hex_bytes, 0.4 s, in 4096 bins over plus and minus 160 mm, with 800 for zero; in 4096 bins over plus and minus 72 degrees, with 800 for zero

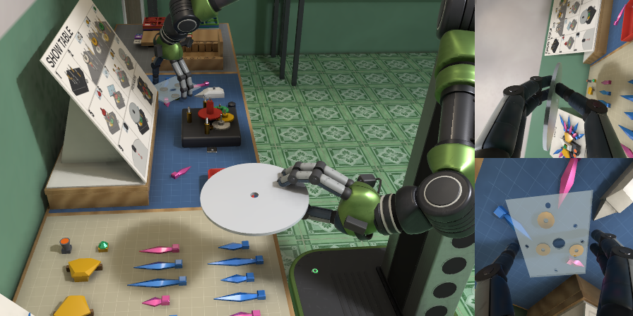R -181 600 1270, 0 100 0, 76 0 -64, 114, tips 0 -65 147, 12 65 147, -12 65 148. L 89 447 603, -91 -17 37, -16 99 7, 0, tips 0 9 144, 12 -7 146, -12 -6 145. Base. Camera 625, 1 56 83, 100 -2 0

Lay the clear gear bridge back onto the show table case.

7FE7FC8238008008002098007917DD8008357E88008417EB800800800800800800FFF800800800800800800800800800800800800
